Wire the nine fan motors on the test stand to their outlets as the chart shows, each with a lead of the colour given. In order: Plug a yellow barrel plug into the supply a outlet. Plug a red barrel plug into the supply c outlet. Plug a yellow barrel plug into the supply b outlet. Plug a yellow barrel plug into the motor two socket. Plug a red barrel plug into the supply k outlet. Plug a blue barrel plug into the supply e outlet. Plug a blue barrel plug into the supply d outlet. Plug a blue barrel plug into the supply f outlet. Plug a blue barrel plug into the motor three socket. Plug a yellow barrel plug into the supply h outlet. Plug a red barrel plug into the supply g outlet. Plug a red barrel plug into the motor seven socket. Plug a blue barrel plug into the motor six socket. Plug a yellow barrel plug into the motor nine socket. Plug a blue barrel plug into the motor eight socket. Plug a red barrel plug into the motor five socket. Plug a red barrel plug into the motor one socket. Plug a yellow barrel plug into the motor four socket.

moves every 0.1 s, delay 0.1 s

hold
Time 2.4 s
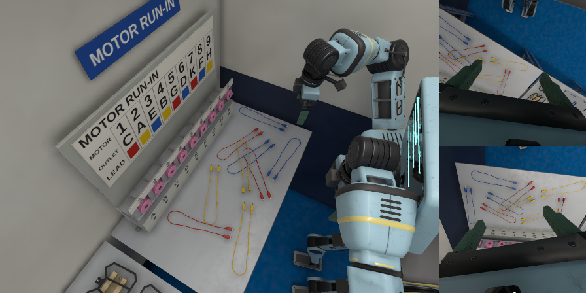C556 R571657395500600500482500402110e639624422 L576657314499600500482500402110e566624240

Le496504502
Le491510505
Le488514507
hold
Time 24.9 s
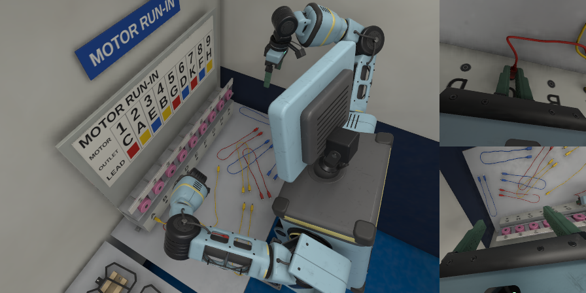C556 R553657439500600499451500413110e626623443 L453765371458588524450500413012e474675293

hold
L499500500
L500499499501499501500
L501499499
hold
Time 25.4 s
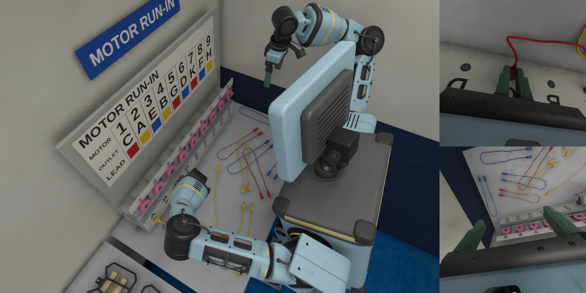C556 R552657439500600499451500413110e626623442 L454765371458587524451500413012e474676292

hold
L500500500500500500500
hold
hold
hold
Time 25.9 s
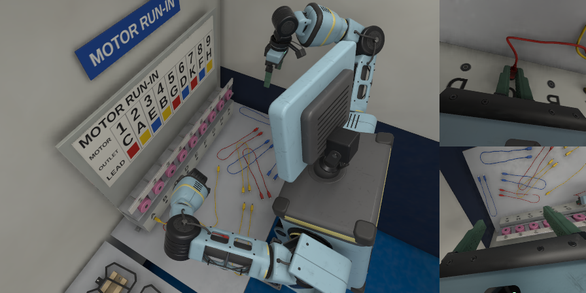C556 R553657439500600499451500413110e626623442 L454765371458587525451500413012e474676292

L500500499500500500518
hold
hold
hold
L502498500
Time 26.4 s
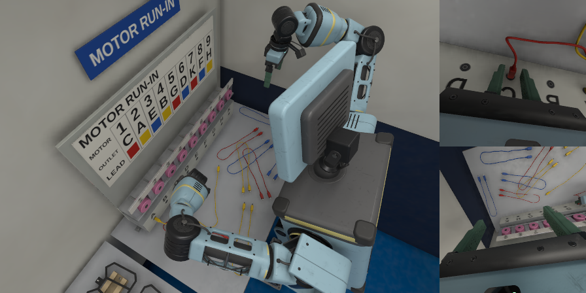C556 R552657439500600499451500413110e626623442 L453765371458587525451500413030e474676292

L506490497
L511483493
L519483489500501500500
L529489486499504500500
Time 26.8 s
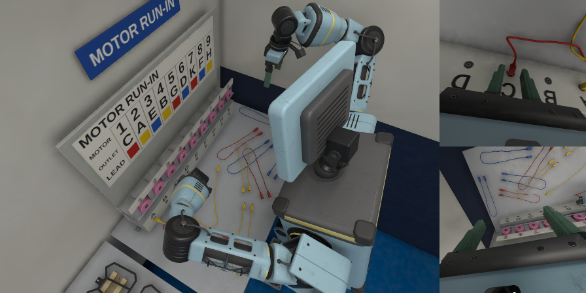C556 R552657439500600499451500413110e626623443 L456761370457587525451501413030e474673290

L542492483499513500500
L552493482500522501500e499488480
L556494486501532500500e500488480
L558497491500538500500e498499478
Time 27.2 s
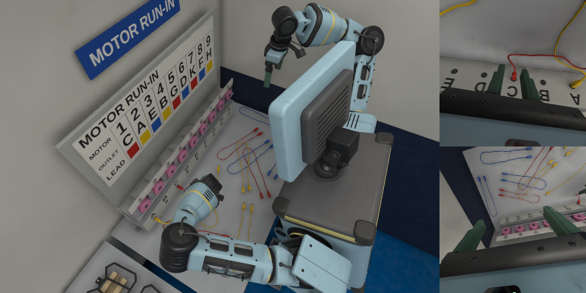C556 R552657439500600499451500413110e626623443 L473757363462587532436500424030e473668283

L560502491500540500500e497510479
L561504490500539499500e497516482
L562508486500536499500e498516490
L562510485500534500500e498520496
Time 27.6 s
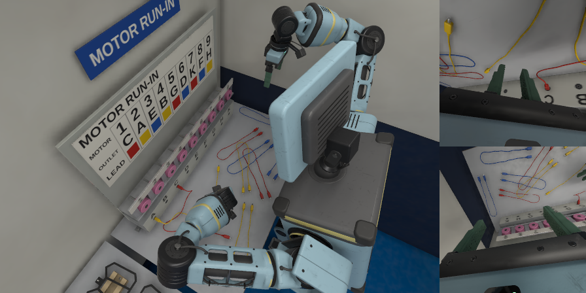C556 R552657439500600499451500413110e626623443 L499757358485587548404500471030e472670275

L560515485500532500500e498529499
L553520486500528499500e499539499
L537523491500517499500e500540499
L520522494e502533501
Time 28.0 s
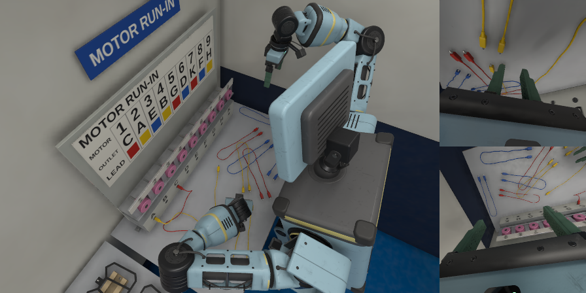C556 R553657439500600499451500413110e626623442 L524762352508587549401500517030e471682274

L508513498500501500500e502517501
L502505499
hold
hold
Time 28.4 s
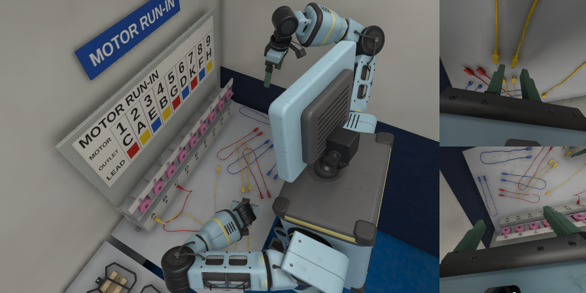C556 R553657439500600500451500413110e626623442 L529768351511586549403500522030e472691274

L500500500
hold
hold
L499500501
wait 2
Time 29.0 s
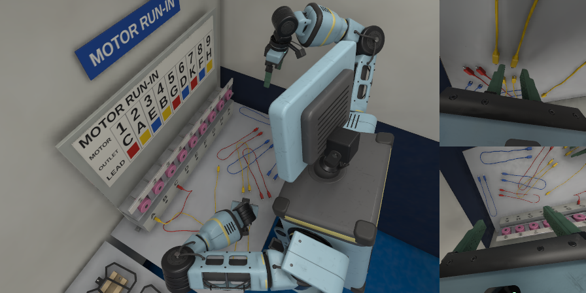C556 R553657439500600499451500413110e626623443 L529768351511587549403500522030e472691274

L500501500
L500509500e502514495
L500517499500499499500e504526490
L500517499
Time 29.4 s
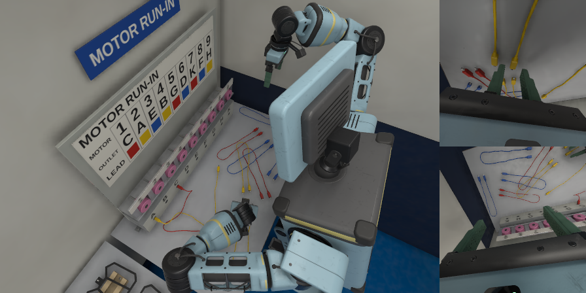C556 R553657439500600499451500413110e626623442 L529771351511587549402500522030e472693273

L500512500501499500500
hold
hold
L500500500
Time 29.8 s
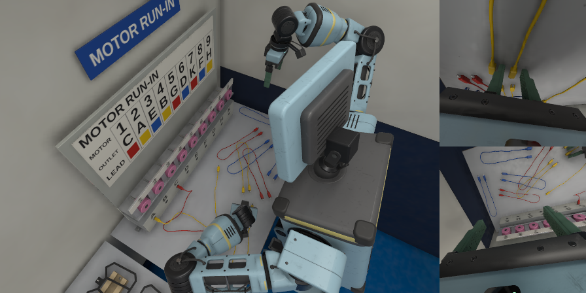C556 R553657439500600499451500413110e626623442 L529775351511586550402500521030e473700271

L500501500500500500470
hold
hold
hold
hold
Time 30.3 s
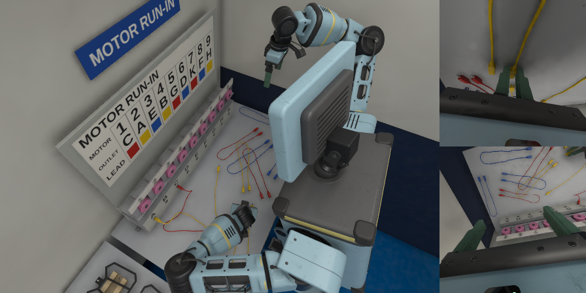C556 R552657439500600499451500413110e626623442 L529775351511586550402500521012e473700271

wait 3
L500493500
L499486500500499500500
L489482500500493500500
L475483499500485500500
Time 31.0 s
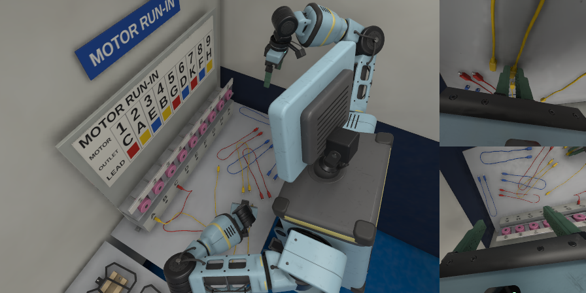C556 R552657439500600499451500413110e626623443 L529772351511586550402500520012e473698271

L456486498500475500500
L441490496500467500500
L434493495500465500500
L433496495500466501500e502495484
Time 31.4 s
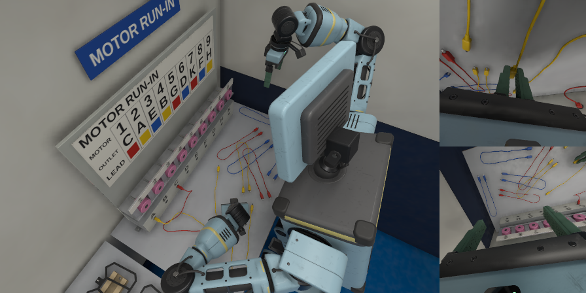C556 R553657439500600499451500413110e626623442 L512766350494586550401501486012e473695261

L433498495500467501500
L433498494500467501500
L434499491500466500500
L435499491500467500500
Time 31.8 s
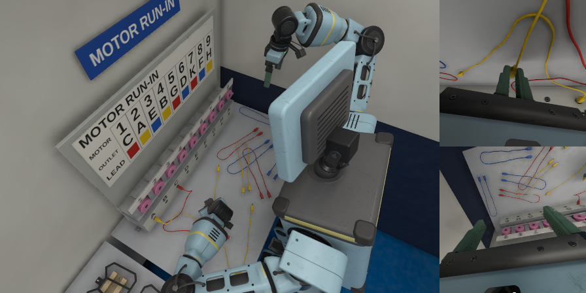C556 R553657439500600499451500413110e626623443 L483765348470586541420501440012e474694256

L438499497499474500500
L443499506499483500500e496495516
L455499512500492501500
L468499512
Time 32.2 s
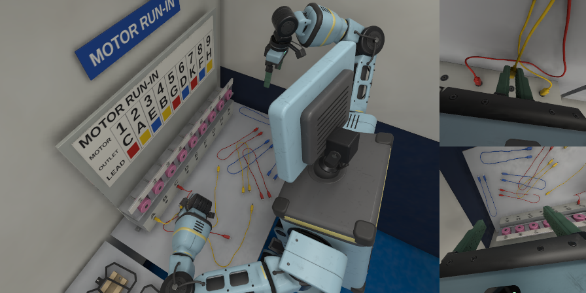C556 R552657439500600500451500413110e626623442 L456765347458587526448500414012e473693259

L484499507
L495500502500500500500
hold
hold
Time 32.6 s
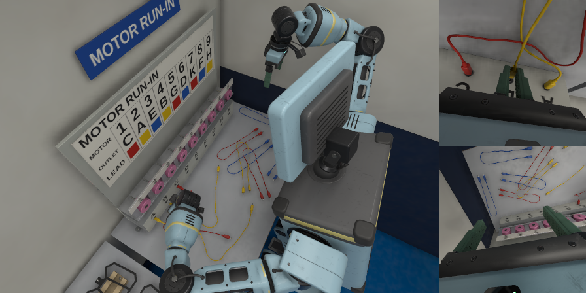C556 R553657439500600500451500413110e626623442 L447765350456586525450500413012e473693262

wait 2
L499500501
L497499502
L496499502
L495499502
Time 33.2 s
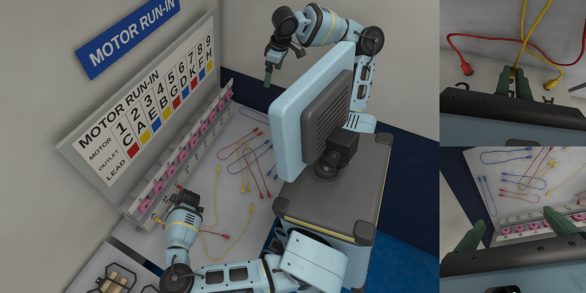C556 R553657439500600499451500413110e626623442 L447765350456586525450500413012e473693263

L495500503
L495500503
L495500503
L494500504501500500500
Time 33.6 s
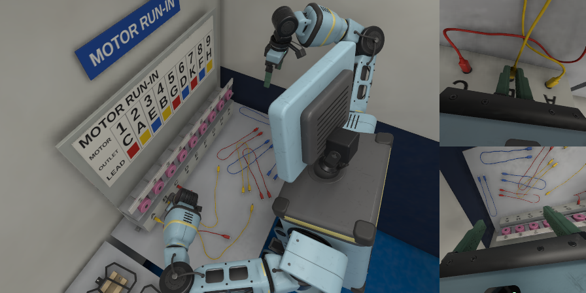C556 R553657439500600499451500413110e626623442 L445765351457587525450500413012e473693264

L493500504
L492500505
L491500505
L489500506
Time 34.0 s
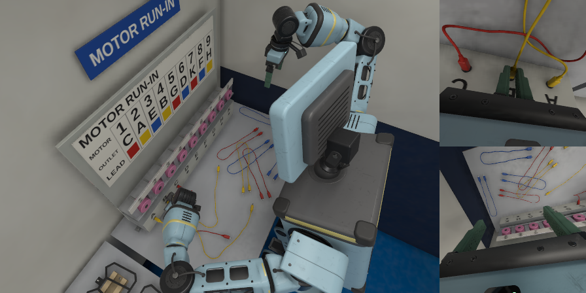C556 R553657438500600500451500413110e626623442 L444765352457587525450500413012e472693265

L489500506
L489500506501500501500
L499501501500500500500
L499500501501500501500
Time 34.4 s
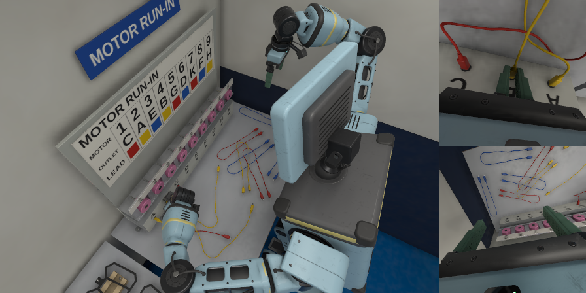C556 R553657438500600500451500413110e626623442 L443765352458588524450500413012e472693266

hold
hold
hold
hold
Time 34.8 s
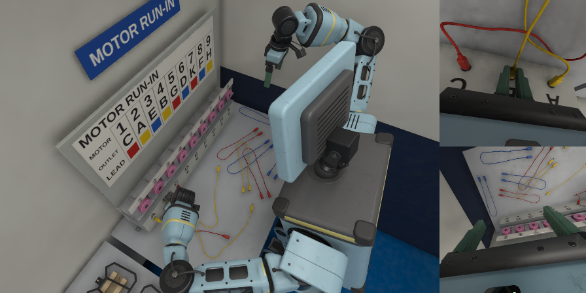C556 R553657439500600499451500413110e626623443 L443765352458587525450500413012e472693265

L500500501501500501500
L501500500
hold
hold
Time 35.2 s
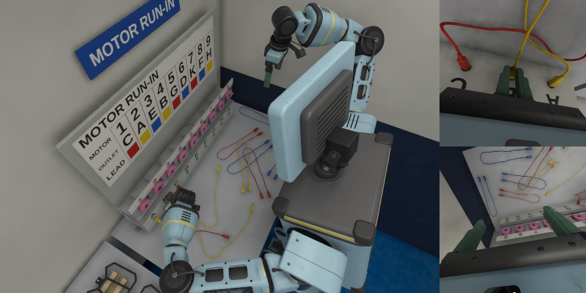C556 R552657439500600499451500413110e626623442 L443765352457587525450501413012e472693265

hold
hold
L501499500500500500518
hold
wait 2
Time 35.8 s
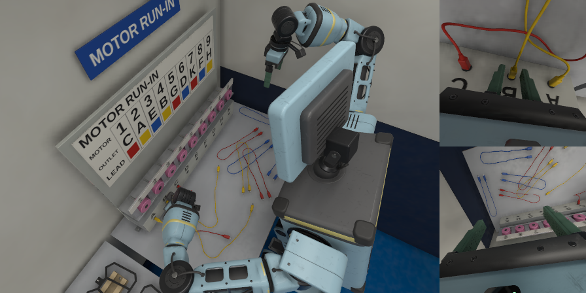C556 R553657439500600499451500413110e626623442 L443765352457587525450501413030e472693265

L502496498
L507487496
L515483493
L525486490500501500500
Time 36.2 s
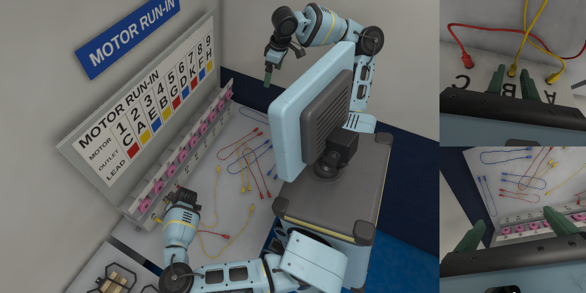C556 R552657439500600499451500413110e626623442 L445761351457587525450501413030e472692263

L537491491500506500500
L550493494499513500500
L556494507499520500500
L555496526500527500500e497496515
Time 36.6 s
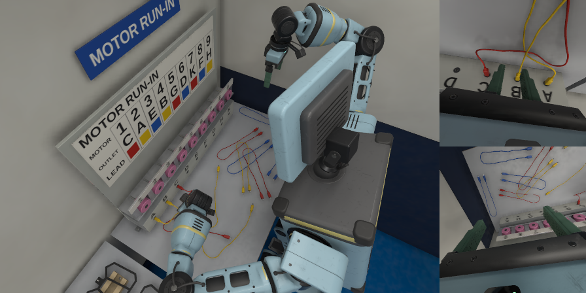C556 R552657439500600499451500413110e626623442 L463757348460587530439500420030e473690257

L551498542500531500500
L547501548500531500500
L544503550500530500500
L544506550500530500500
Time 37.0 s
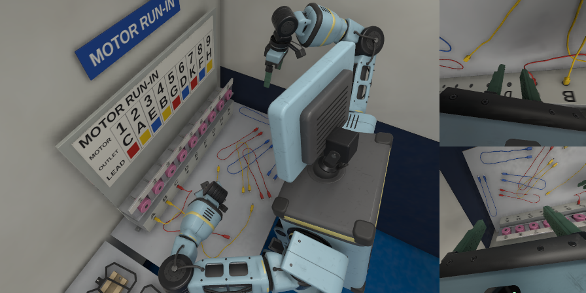C556 R552657439500600499451500413110e626624442 L485756366477586545411500454030e472689268

L543508550500529500500e503500547
L541512549500529499500e507501550
L530515548501525499500e510503546
L511520545501519500500e511508540
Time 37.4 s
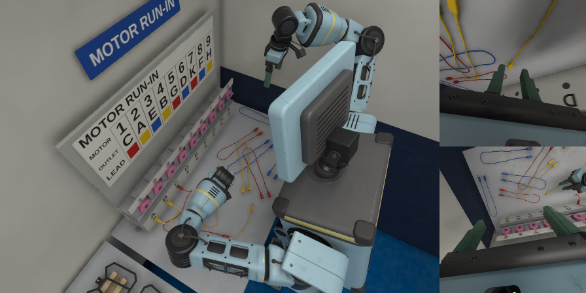C556 R553657439500600500451500413110e626623442 L503761387498587550400500496030e473690289

L494519537501511500500
L484518525500505500500
L484511514
L492506505
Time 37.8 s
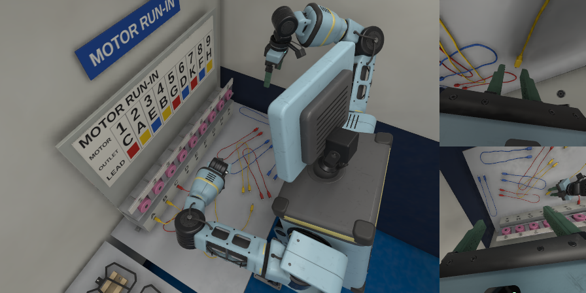C556 R552657439500600499451500413110e626624442 L500768401505586550401499511030e477693303

hold
L499500500
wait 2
L499508500500499499500
L498516501
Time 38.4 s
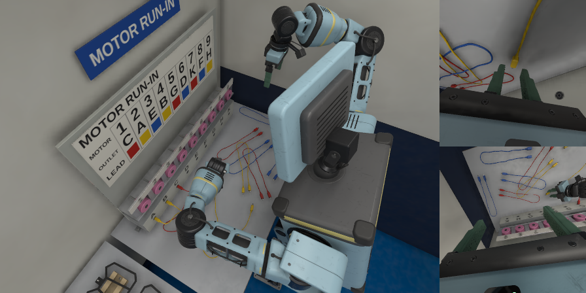C556 R552657439500600499451500413110e626624442 L499769401505586550401499510030e478694304

L499517501
L500512501
L500506500
hold
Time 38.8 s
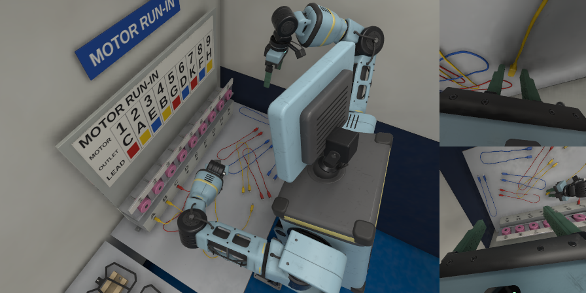C556 R552657439500600499451500413110e626624442 L499775402505586550400500509030e479698305

hold
L500501500500500500470
hold
hold
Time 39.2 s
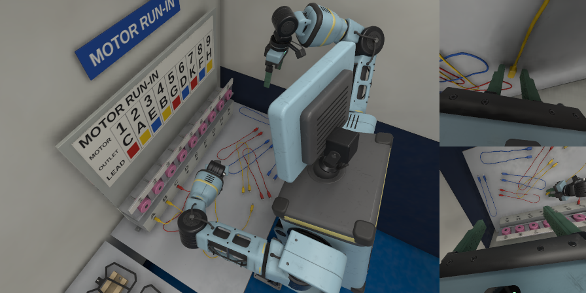C556 R553657439500600499451500413110e626624442 L498775402505586550400500509025e479699305

hold
hold
hold
L500494500
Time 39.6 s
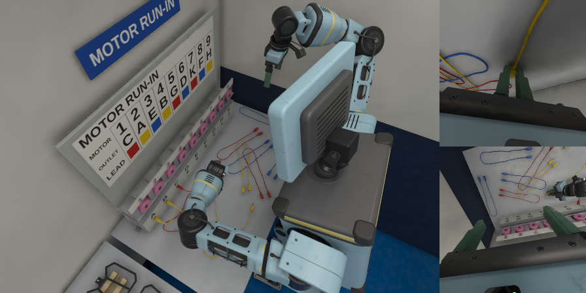C556 R553657439500600499451500413110e626624442 L498775402505586550400500509012e479699304

L501487498500499500500
L510482491500498500500
L518482480500495500500
L509475468500486500500
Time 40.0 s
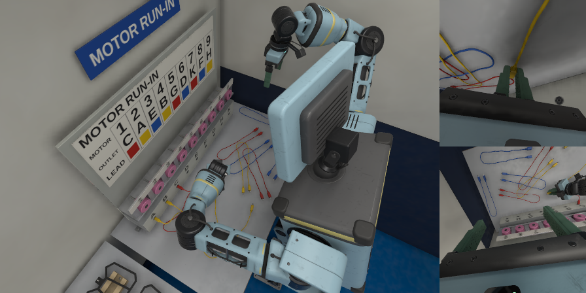C556 R552657439500600499451500413110e626624442 L501770399504586550400500507012e478696303

L492468458500476500500
L475464454500471500500
L465465454499470500500
L460466454499471500500
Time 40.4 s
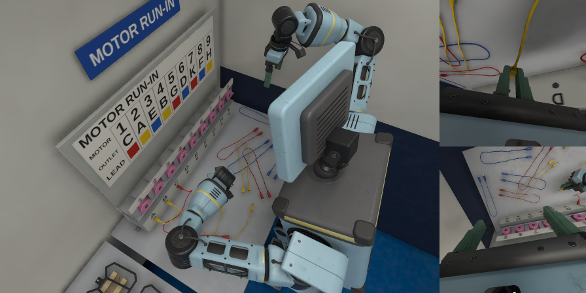C556 R553657439500600499451500413110e626624442 L496756381486586549404500473012e473690289

L459467454499472500500
L459468453500472500500
L459468452500473500500
L458468453499473500500
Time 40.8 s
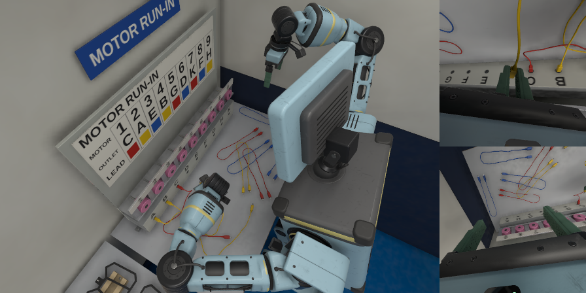C556 R552657439500600499451500413110e626624442 L479742362468586540423501436012e471683270

L456470456499473500500e506481468
L450476473499479500500
L446482491499487500500
L452490503499494499500
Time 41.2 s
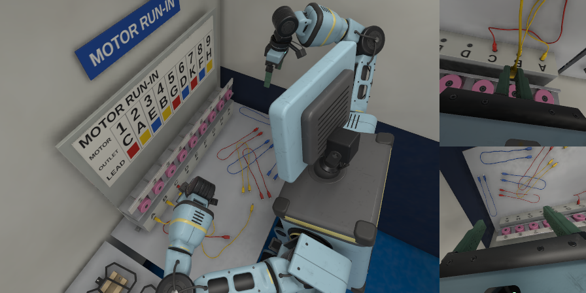C556 R553657439500600500451500413110e626623442 L459731347457586526448500414012e473676256

L464494508500498500500
L481498506
hold
hold
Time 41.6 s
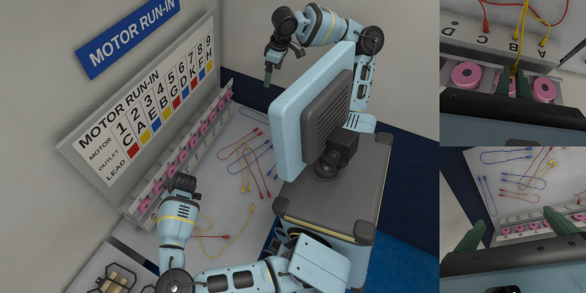C556 R552657439500600499451500413110e626623443 L446729349456587524451500413012e473675259

hold
L500500500
hold
L499500501
L498499503
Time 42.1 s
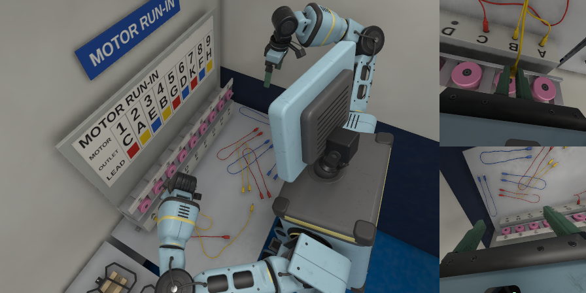C556 R552657439500600499451500413110e626623442 L447729349456586524451500413012e473676259

L497499504
L496500504501501500500
L495500504
L495500503500500500500
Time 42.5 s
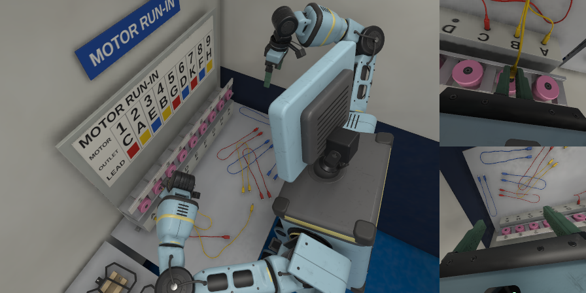C556 R552657439500600499451500413110e626623442 L445729351456586525451501413012e473676260

L495500503
L495500504
L494500504
L492500505
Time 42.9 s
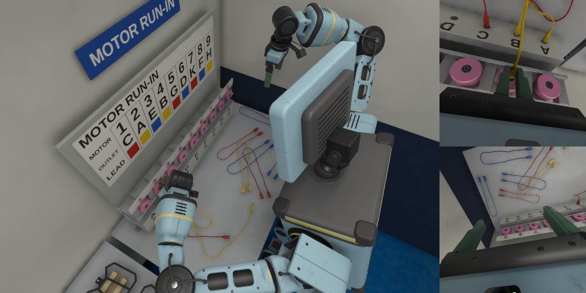C556 R553657439500600500451500413110e626623442 L444728351457587524451500413012e473676261

L491500505
L490500506
L490500506
L490500506
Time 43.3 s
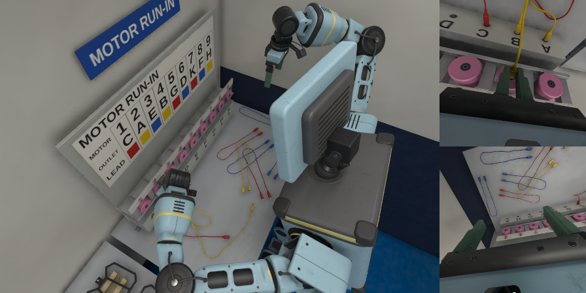C556 R553657438500600500451500413110e626623442 L442728352457587524451500413012e472676262

L487500507
L498501501500500500500
L498501501501500502500
hold
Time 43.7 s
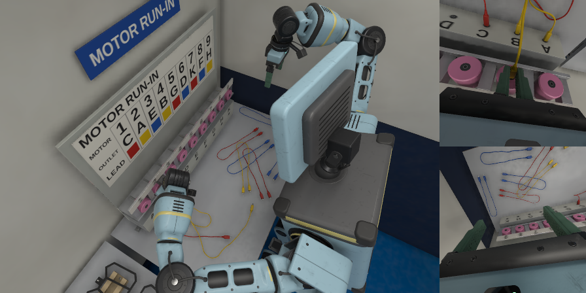C556 R553657439500600500451500413110e626623442 L442729352458588524451500413012e472676263

hold
hold
hold
L499500501501500501500
L500500500
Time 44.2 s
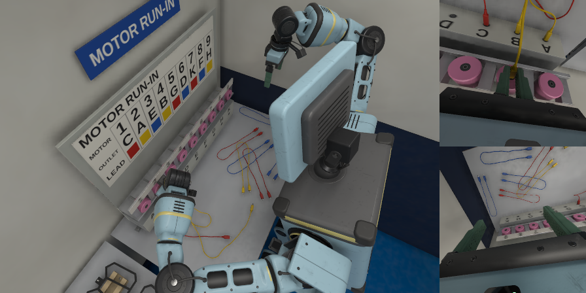C556 R553657439500600500451500413110e626623443 L442729352457587524451500413012e472676262

L501500500501500501500
hold
hold
L501499500500500500518
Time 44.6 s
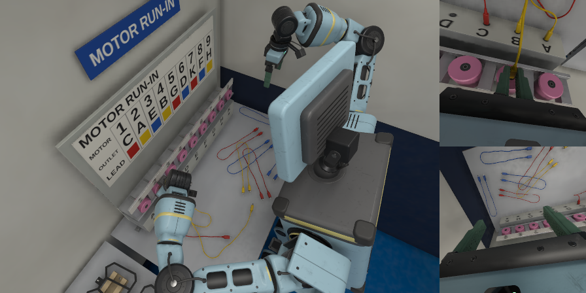C556 R552657439500600499451500413110e626623443 L442729352456586525451500413012e472676261

hold
hold
L500500500
R500501500500500500478 L500499499
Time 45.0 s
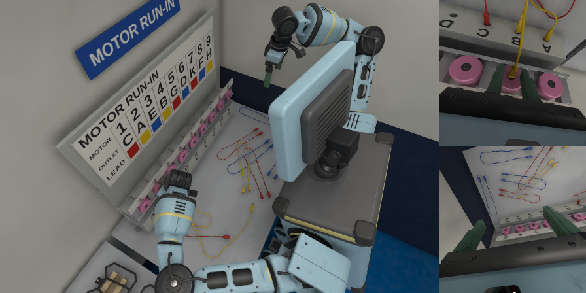C556 R553657439500600499451500413110e626623442 L443728352456586525451500413030e472676262

R500503501 L504492497
R500505502500502500465 L510483494
R500511503501508502500 L520481489500500499500
R499517505502514504471 L530481483499499497500
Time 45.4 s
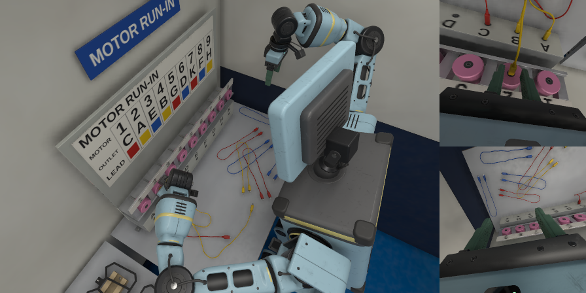C556 R552658439500600499451500413074e626624443 L444725351456586525451500413030e473674260

R498525507504520504500 L541475476496497493500
R498531510505524505477 L549468472493496489500
R498540513506527505500 L552465469492495486500e507475490
R499548515506531505500 L553464468492494484500e507474490
